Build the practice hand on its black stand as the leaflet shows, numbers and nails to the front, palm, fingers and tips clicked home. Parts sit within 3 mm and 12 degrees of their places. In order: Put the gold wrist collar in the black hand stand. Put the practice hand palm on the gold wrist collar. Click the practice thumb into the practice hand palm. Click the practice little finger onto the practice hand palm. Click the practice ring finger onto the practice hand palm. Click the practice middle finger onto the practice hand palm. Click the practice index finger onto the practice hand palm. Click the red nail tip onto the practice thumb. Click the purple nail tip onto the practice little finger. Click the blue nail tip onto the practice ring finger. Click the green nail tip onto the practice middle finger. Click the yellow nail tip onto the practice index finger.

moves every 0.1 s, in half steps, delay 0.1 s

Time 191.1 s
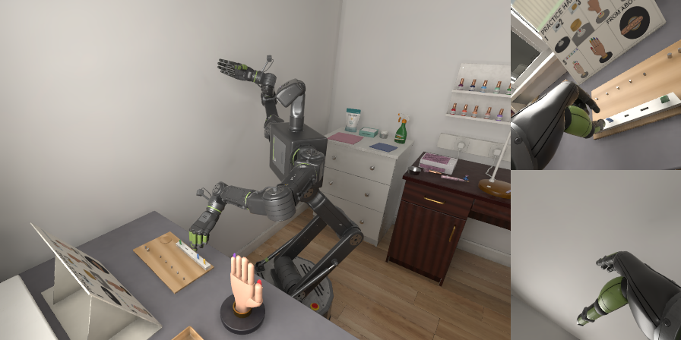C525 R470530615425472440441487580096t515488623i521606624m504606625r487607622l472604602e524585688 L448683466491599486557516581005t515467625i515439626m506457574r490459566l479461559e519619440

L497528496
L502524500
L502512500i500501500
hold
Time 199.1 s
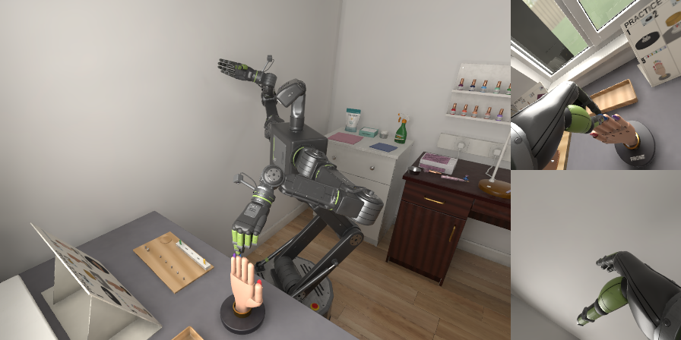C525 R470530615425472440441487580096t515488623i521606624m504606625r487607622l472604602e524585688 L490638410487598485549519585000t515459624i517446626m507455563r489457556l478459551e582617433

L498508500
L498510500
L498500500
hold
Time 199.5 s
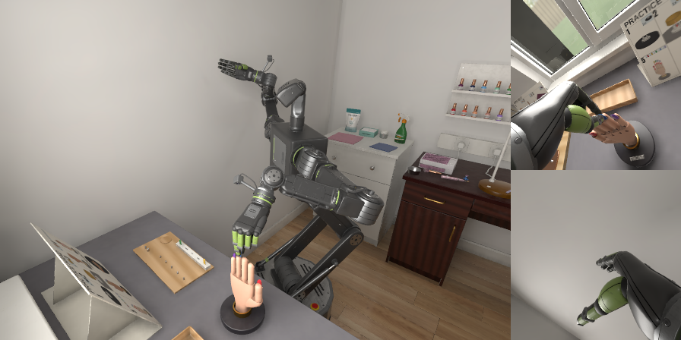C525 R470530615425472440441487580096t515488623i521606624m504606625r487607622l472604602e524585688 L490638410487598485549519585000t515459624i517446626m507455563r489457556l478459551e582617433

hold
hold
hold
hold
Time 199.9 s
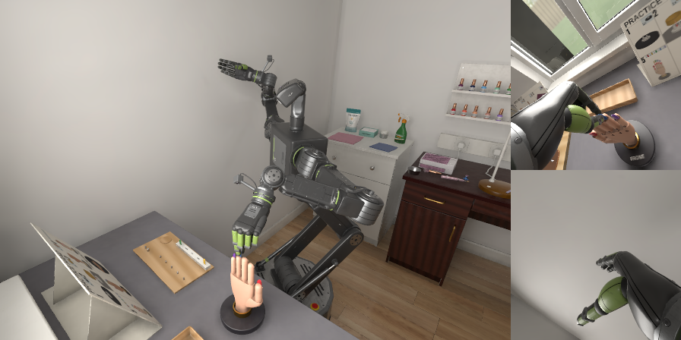C525 R470530615425472440441487580096t515488623i521606624m504606625r487607622l472604602e524585688 L490638410487598485549519585000t515459624i517446626m507455563r489457556l478459551e582617433

hold
Lt503489496i502512495
L496502501t503485494i503517493l500500501
L496506501t503484494
L498508500i502517493
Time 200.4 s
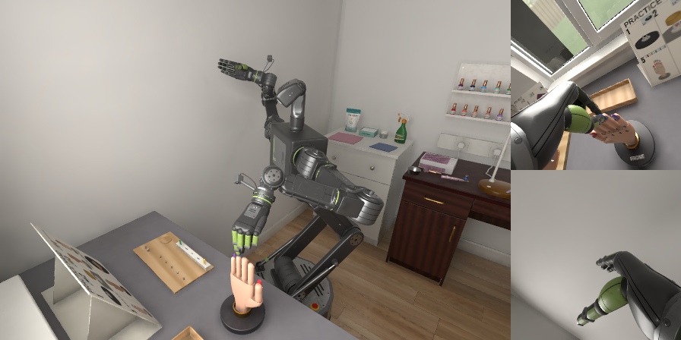C525 R470530615425472440441487580096t515488623i521606624m504606625r487607622l472604602e524585688 L490638410487598485549519585000t516459624i519447626m507455563r489457556l478458551e582617433

L498512500i499518492l501500500
L498516500
L500520498
L500522498
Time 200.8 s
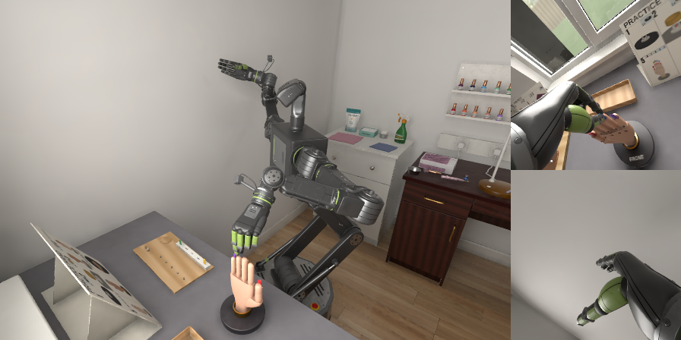C525 R470530616425472440441487580096t515488623i521606624m504606625r487607622l472604602e524585688 L490639410486598485549520585000t516458624i518447626m507455563r489457556l478458551e582617434

L500522498
L500522498t505485494i502517492
L500524498
hold
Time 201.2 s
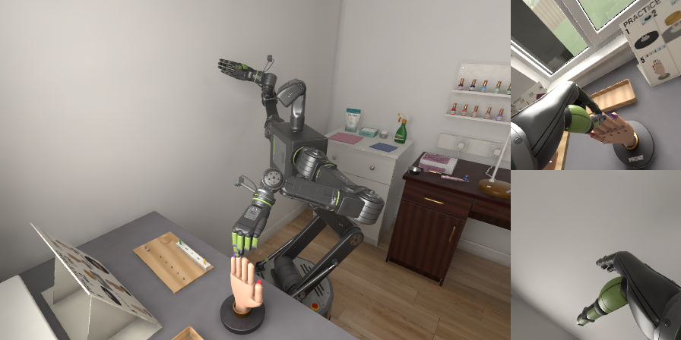C525 R470530616425472440441487580096t515488623i521606624m504606625r487607622l472604602e524585688 L490640410486598484549521585000t515458624i517447625m507455563r489457556l478458551e583617434

L501524496t502484494i503517493
L499502496502500498500
hold
hold
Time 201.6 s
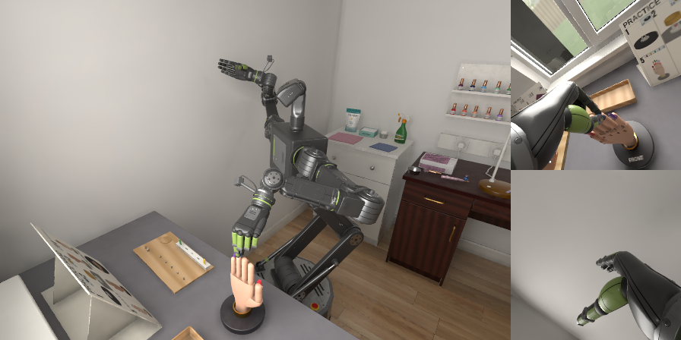C525 R470530616425472440441487580096t515488623i521606624m504606625r487607622l472604602e524585688 L489640410486598484549520585000t514459624i516447625m507455563r489457556l478458551e582617434

hold
hold
hold
L498500498500500500500
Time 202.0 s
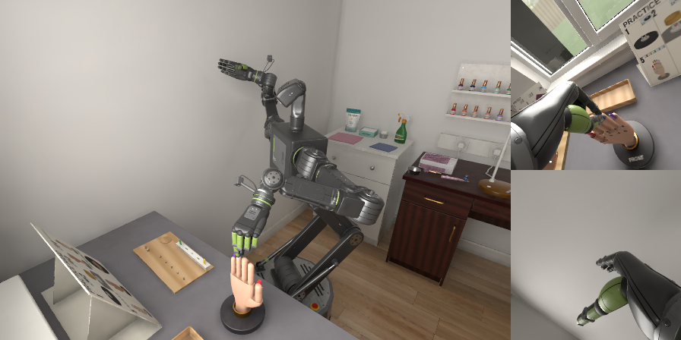C525 R470530616425472440441487580096t515488623i521606624m504606625r487607622l472604602e524585688 L490640410486598485549520585000t514459624i517447625m507455563r489457556l478458551e582617434

hold
hold
hold
L498500500
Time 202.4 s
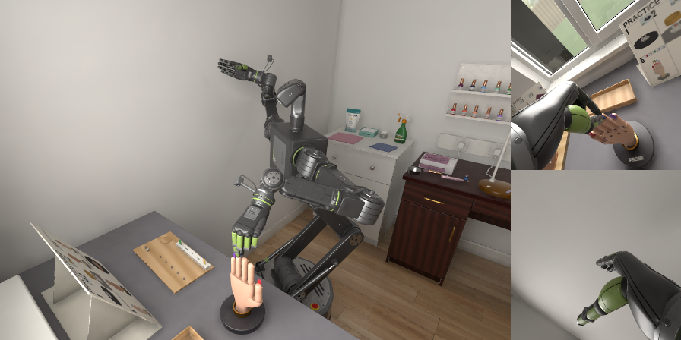C525 R470530615425472440441487580096t515488623i521606624m504606625r487607622l472604602e524585688 L490640410486598485549520585000t514459624i517447625m507455563r489457556l478458551e583617434

hold
hold
hold
Lt503488496i502511496
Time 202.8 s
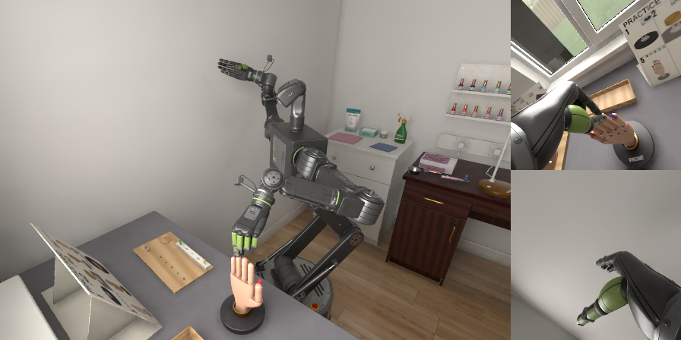C525 R470530615425472440441487580096t515488623i521606624m504606625r487607622l472604602e524585688 L490640410486598485549520585000t514459624i517447625m507455563r489457556l478458551e582617434

Lt501497499i501503499
Lt500501500i500499500
Lt500503500i499497500
Lt500506500i499495500m500500501
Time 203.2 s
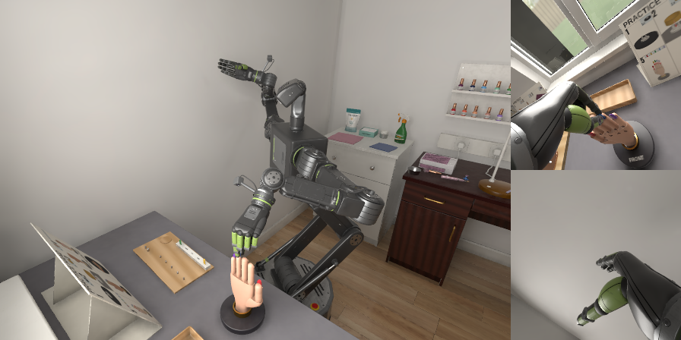C525 R470530615425472440441487580096t515488623i521606624m504606625r487607622l472604602e524585688 L490640410486598485549520585000t514460624i517446626m507455563r489457556l478458551e582617434

Lt501506500i499494500m500499503r500500503l500500503
Li499494500m500501506r500501504l500501503
L498498500i499498500m500502508r501502507l501502506
L498494500i499499500m500501505
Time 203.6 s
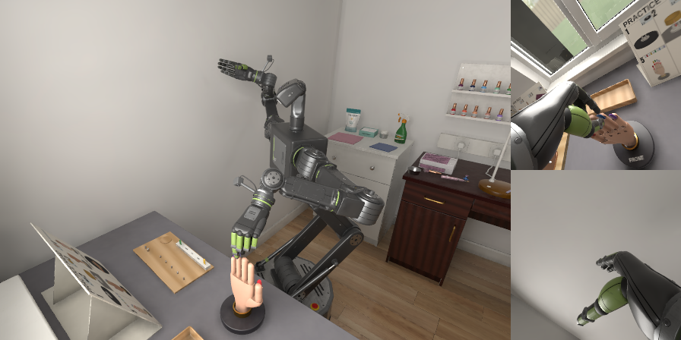C525 R470530615425472440441487580096t515488623i521606624m504606625r487607622l472604602e524585688 L490640410486598485549520585004t515466624i516439625m507456568r490458560l478460554e582617434

L500478500502500498500t500501500r500500503l500500503
L497466507502500500500i500499500m500500502r500500502l500500502
L478472528504498510500t500501500m500500502r500500502l500500502
L460490552503498520500r500501503
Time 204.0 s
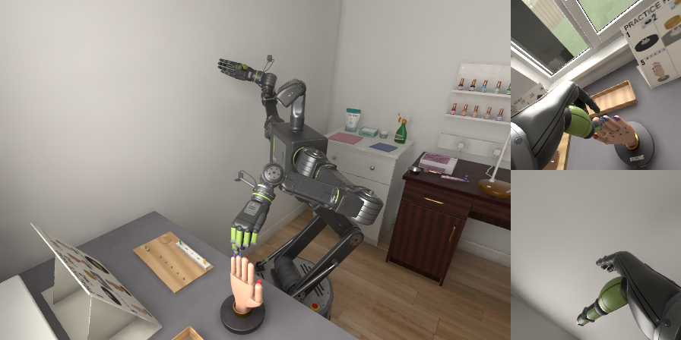C525 R470530615425472440441487580096t515488623i521606624m504606625r487607622l472604602e524585688 L489636411485598486549520585005t515467624i515439626m507456571r490459564l478460558e581616433

L449510568504498526500m500500502r500501501
L444526575505498528500r500501501
L442532575505498530500
L442534575505498528500
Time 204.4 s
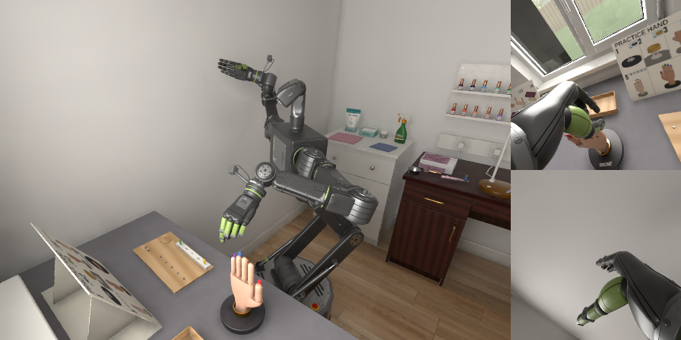C525 R470530615425472440441487580096t515488623i521606624m504606625r487607622l472604602e524585688 L476639428464593489542527587005t515467624i516438626m507456574r490460566l478460559e575615432

L442534577504500524500
L440536577503500520500
L440538575502500512500
L440538575e397490502
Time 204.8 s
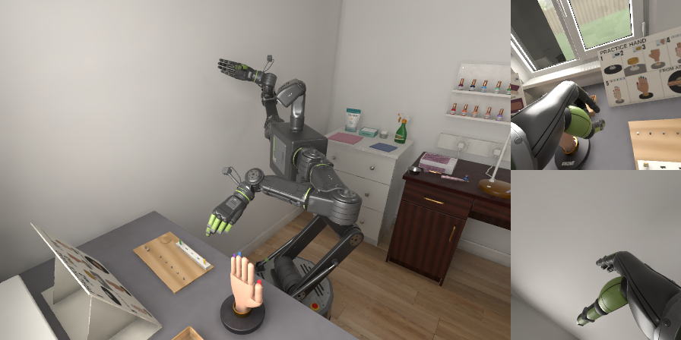C525 R470530615425472440441487580096t515488623i521606624m504606625r487607622l472604602e524585688 L462647445451587491538531587005t515467624i516438626m507456574r490460566l478460559e559614430

L440538575500502498500
L440536575499504492500
L442542575497504484500
L442542575496504478500
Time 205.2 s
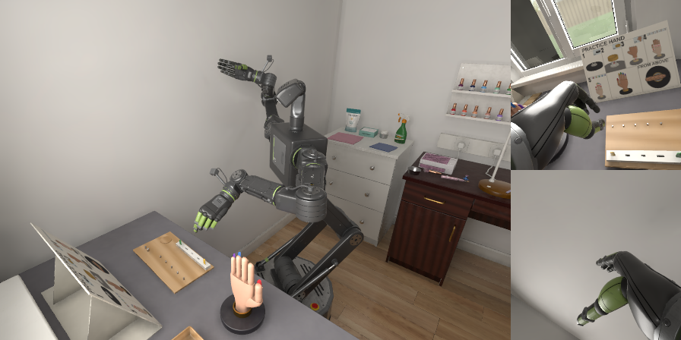C525 R470530615425472440441487580096t515488623i521606624m504606625r487607622l472604602e524585688 L450656461456589491541529586005t515467624i516438626m507456574r490460566l478460559e534613433

L440542575496506474500
L440542575495508470500
L442542573495506470500
L444544573495506470500
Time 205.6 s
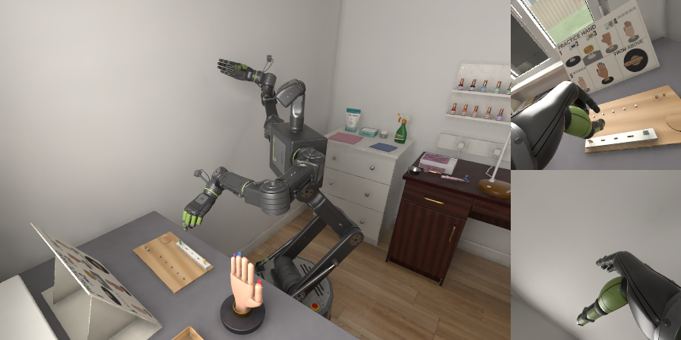C525 R470530615425472440442487580096t515488623i521606624m504606625r487607622l472604602e524585688 L437666477475596489551522583005t515467624i516438626m507456574r490460566l478460559e510614445

L449544566495506472500
L458540552496504478500
L476536526498502488500
L490530504
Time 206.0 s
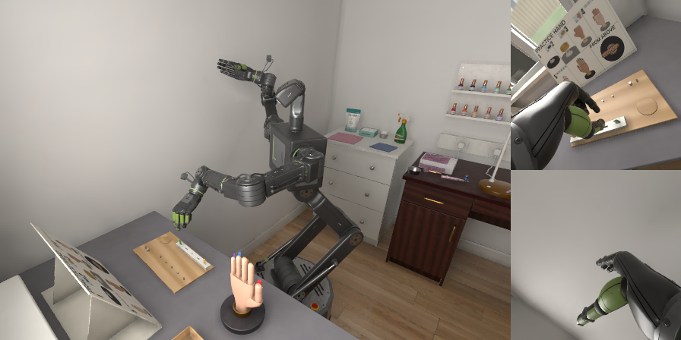C525 R469530616425472440442487580096t515488623i521606624m504606625r487607622l472604602e524585688 L428676488492599486556516581005t515467624i516438626m507456574r490460566l478460559e496617458

L499516496
L501506496
hold
hold
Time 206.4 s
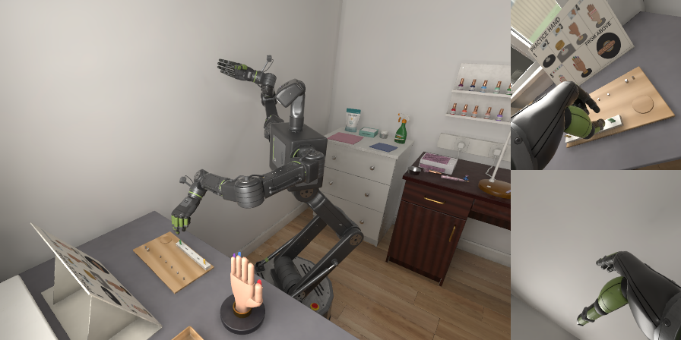C525 R470530615425472440441487580096t515488623i521606624m504606625r487607622l472604602e524585688 L428678488491599487556516581005t515467624i516438626m507456574r490460566l478460559e496618458

L502498500
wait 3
L504498497
L505498495
hold
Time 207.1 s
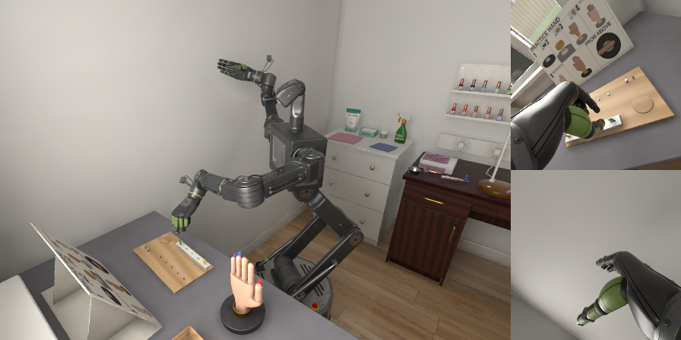C525 R470530616425472440441487580096t515488623i521606624m504606625r487607622l472604602e524585688 L428678487491599487556516581005t515467624i516438626m507456574r490460566l478460559e496618458

hold
L502498500
hold
L500506498
L495520495500502500500
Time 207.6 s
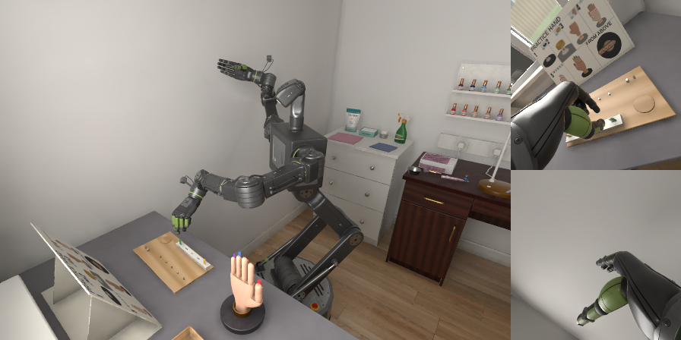C525 R470530616425472440441487580096t515488623i521606624m504606625r487607622l472604602e524585688 L428678487491599487556516581005t515467624i516438626m507456574r490460566l478460559e497618458

L495532493i500501500
L495534493500502502500
L495532495t500497499i500503499
L500528498t501492498i501507498m500500498r500499498l501500498
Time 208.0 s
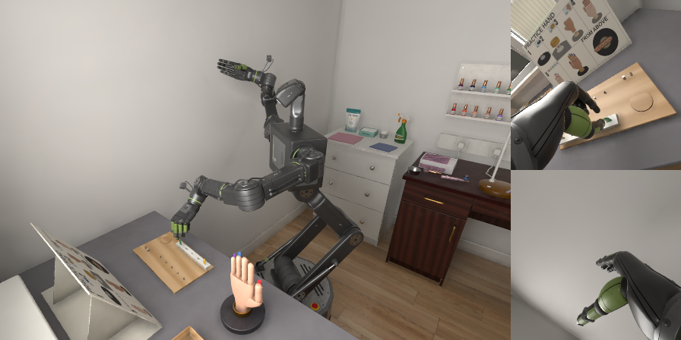C525 R470530616425472440441487580096t515488623i521606624m504606625r487607622l472604602e524585688 L427686486491599487557516580004t515467624i516440625m507456574r490460566l478460559e496622459

L502520500t500499500i500501500m499500501r500499500l501501500
hold
Lr500500501
L502498498t500498501i500503501l500500501
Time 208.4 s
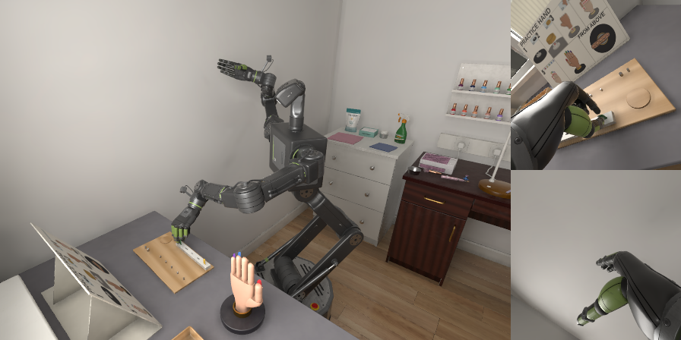C525 R470530616425472440441487580096t515488623i521606624m504606625r487607622l472604602e524585688 L427689486491599487557516580001t515465624i516441625m506456574r490459566l479461559e496624459

Lt500496500
Lt500495500i501506500
Lt500495500i501507499
Lt500496500i501505499
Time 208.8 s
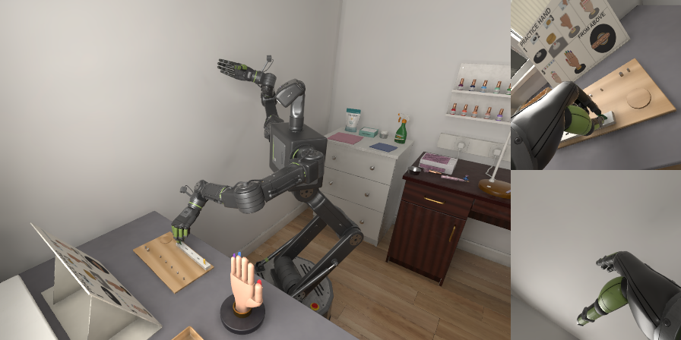C525 R470530616425472440441487580096t515488623i521606624m504606625r487607622l472604602e524585688 L427689486490599487557516580000t515461624i516446626m506456575r490460566l479461560e496624459

Lt500499499i500503499
Lt501495498i501507498m501500498r500500499l500500499
Lt501490496i501508497m501500497r500500497l500500497
Li501506497l501500497
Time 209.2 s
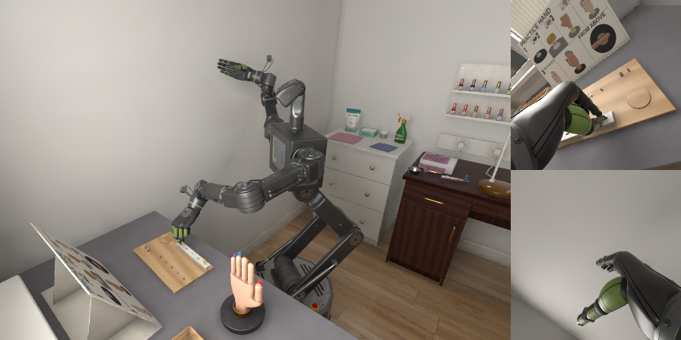C525 R470530616425472440441487580096t515488623i521606624m504606625r487607622l472604602e524585688 L427689486490599487557516580000t515462625i517449626m506456573r490460565l479461559e496623459

L500496500t501488496i501508497m500500497r500500497
L500482500t501489497m500500497r500500497l501499497
L504464497t501490497i502510497m500500497
L512456486m500500497r500500497
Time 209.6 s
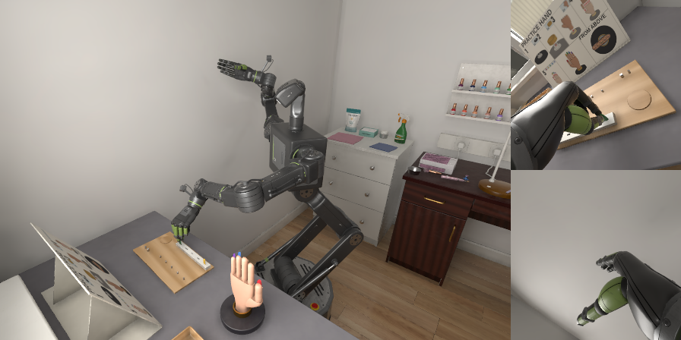C525 R469530616425472440441487580096t515488623i521606624m504606625r487607622l472604602e524585688 L427685486490599487557516580000t515460624i516447626m507456569r490460561l479460555e496622458

L522454474498498500500m500500497r500500497l500500498
L539454455
L552450438500498500500m500500497r500499497l500500498
L559448429500498502500
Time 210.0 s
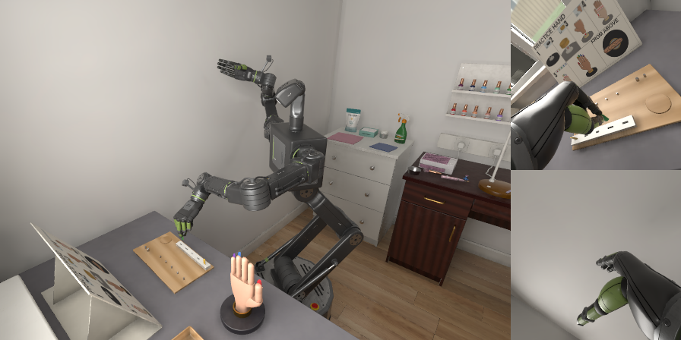C525 R469530616425472440441487580096t515488623i521606624m504606625r487607622l472604602e524585688 L434675477490598486556517581000t515460624i517448626m507456566r491460558l479460553e505616449

L561446429500498502500m500500497r499499498l500499499
L561446429500496500500
L561448429
L559448431498496498500m500499499r500499499l500499499
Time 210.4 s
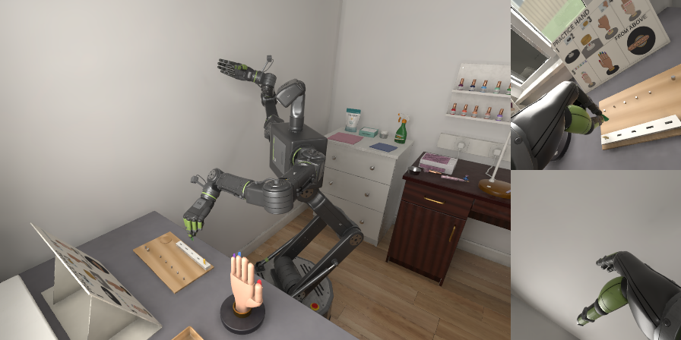C525 R470530615425472440441487580096t515488623i521606624m504606625r487607622l472604602e524585688 L448664462489598486554518582000t515460624i517448626m507456563r490459557l479459552e523611438

L559448429
L559446429500498500500
L561446429500496502500
L561448429
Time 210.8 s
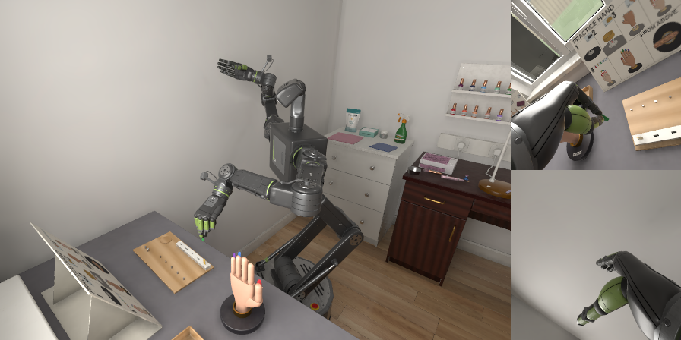C525 R470530615425472440441487580096t515488623i521606624m504606625r487607622l472604602e524585688 L461652446489598485552519583000t515460624i517448626m507455563r490458556l478458551e543609431

L559448431500498500500
L559446431500498500500
L559446431498496500500
L559448429
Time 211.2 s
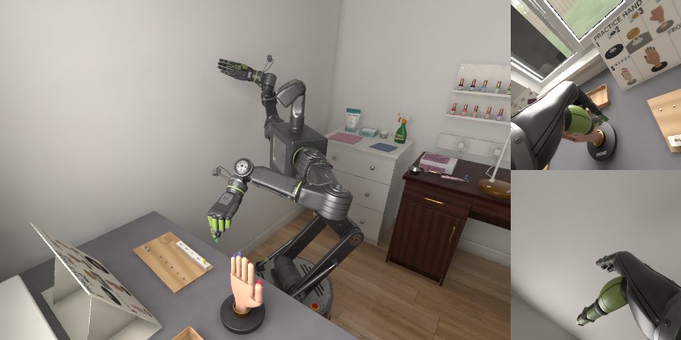C525 R470530615425472440441487580096t515488623i521606624m504606625r487607622l472604602e524585688 L474641431489598484550519584000t515460624i517448626m507455563r490458556l478458551e562611430

L557448429500496500500t502491497r500499500
L555452434
L552460438
L547478443498498500500
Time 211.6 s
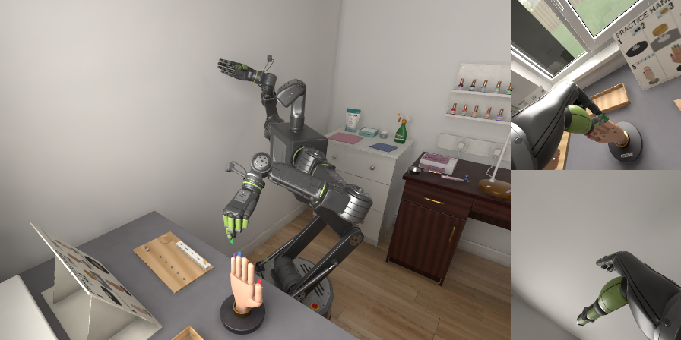C525 R470530615425472440441487580096t515488623i521606624m504606625r487607622l472604602e524585688 L487631416489598484549519585000t516460624i517448626m507455563r490457556l478458551e575614431

L538498451
L530510462
L522512472
L511506484e511512504
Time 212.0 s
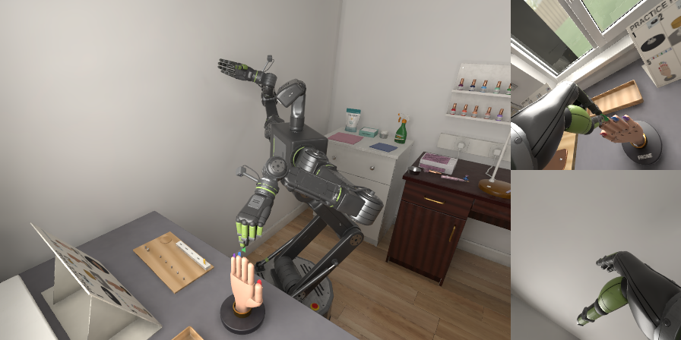C525 R470530615425472440441487580096t515488623i521606624m504606625r487607622l472604602e524585688 L494631407489598483548520585000t516460624i517448626m507455563r490457556l478458551e583617434

L503502495
L500500500
hold
hold
hold
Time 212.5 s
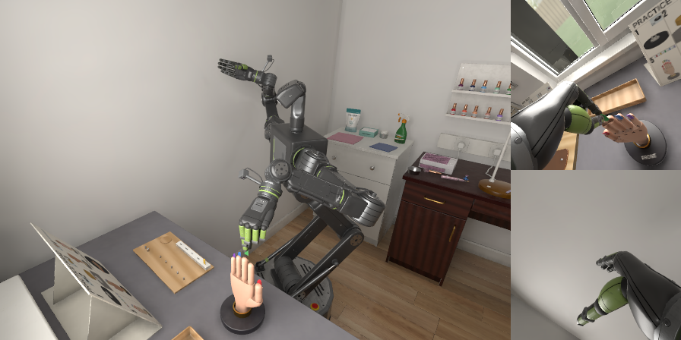C525 R470530615425472440441487580096t515488623i521606624m504606625r487607622l472604602e524585688 L495632406489598483548520585000t516460624i517448626m507455563r490457556l478458551e583618434

hold
L496500503
L494500503
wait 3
L498502500500500498500
L498506500
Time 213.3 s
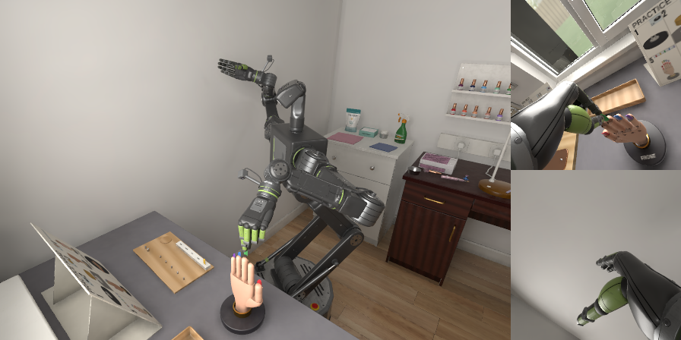C525 R470530615425472440441487580096t515488623i521606624m504606625r487607622l472604602e524585688 L494632407489598483548520585000t516460624i517448626m507455563r490457556l478458551e583618434

L496508501
L496508499
L495508497500498498500
L495508497
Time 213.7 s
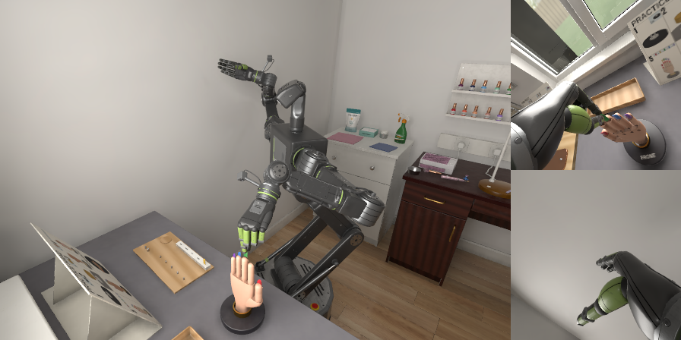C525 R470530615425472440441487580096t515488623i521606624m504606625r487607622l472604602e524585688 L494634406490598483548520585000t516460624i517448626m507455563r490457556l478458551e583618434

L496506499
L496506501t503491497
L498506500
L498504502
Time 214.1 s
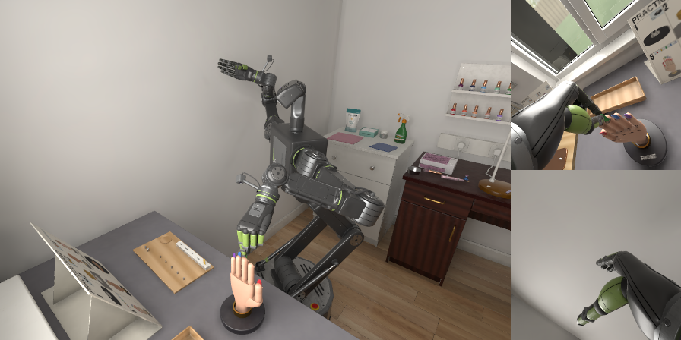C525 R470530615425472440441487580096t515488623i521606624m504606625r487607622l472604602e524585688 L494636406491598483548520586000t516460624i517448626m507455563r490457556l478458551e583618434

L500506502
L498508502
L496498501
L496498501
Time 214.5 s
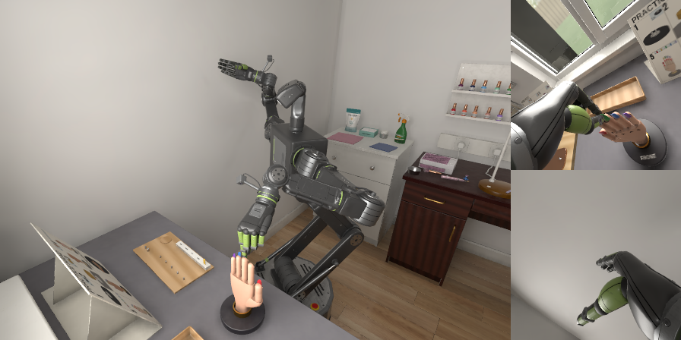C525 R470530615425472440441487580096t515488623i521606624m504606625r487607622l472604602e524585688 L494636406490598482548520586000t516460624i517448626m507455563r490457556l478458551e583618434

hold
hold
hold
hold
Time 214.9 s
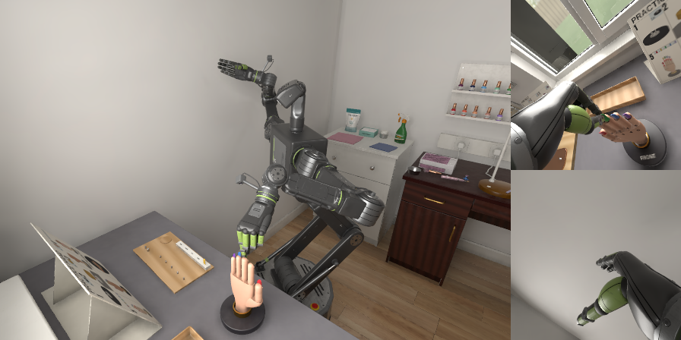C525 R470530615425472440441487580096t515488623i521606624m504606625r487607622l472604602e524585688 L494636406491598483548520586000t516460624i517448626m507455563r490457556l478458551e583618434

hold
L498496500
L500492500
L500490500498502500500
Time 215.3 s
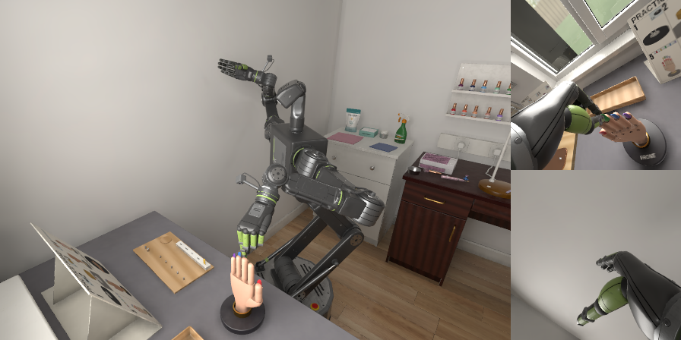C525 R470530615425472440441487580096t515488623i521606624m504606625r487607622l472604602e524585688 L494636406491598483548519586000t516460624i517448626m507455563r490457556l478458551e583618434

L498494498498502498500
L498498498
L498502500
L498506500
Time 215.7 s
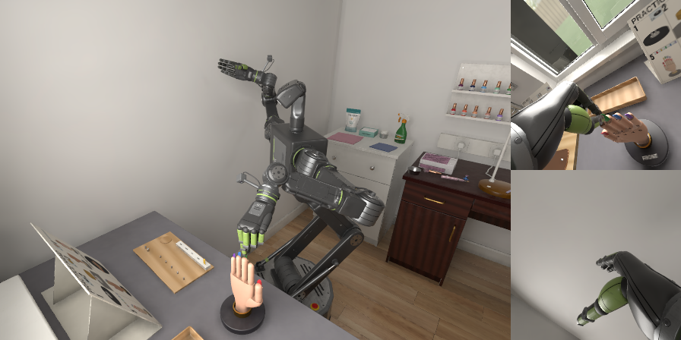C525 R470530615425472440441487580096t515488623i521606624m504606625r487607622l472604602e524585688 L494635406491598482549520585000t516460624i517448626m507455563r490457556l478458551e583618434

L498506502
L500506502
L500508502
L498510502
